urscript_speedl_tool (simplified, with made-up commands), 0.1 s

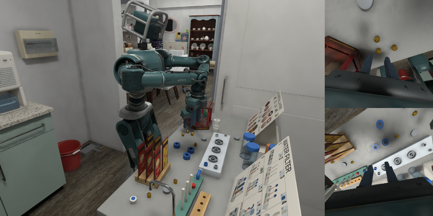R 164 394 831, 0 100 0, 66 0 75, 33. L 171 561 1106, -8 98 20, -93 0 -36, 33. Base. Camera 1436, 0 37 93, 100 -1 0

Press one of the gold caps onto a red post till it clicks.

right: speedl(in_tool([0.000, 0.000, 0.000, 0.00, 0.00, 0.00]), a=5)
right: rq_move(179)
left: speedl(in_tool([0.008, 0.001, 0.022, 0.00, 0.00, 0.00]), a=5)
left: rq_move(178)
set_base([0.000, 0.000, 0.00])
